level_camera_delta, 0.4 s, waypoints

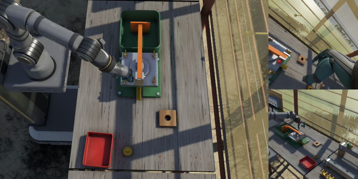R -41 911 430, 0 100 0, 97 0 -26, 32, tips 13 8 105, 13 69 105, 5 36 62. Base. Camera 1224, 0 92 39, 100 0 0

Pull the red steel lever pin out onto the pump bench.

R509535525500544499485t500513499i500487499m500500499 B500500500
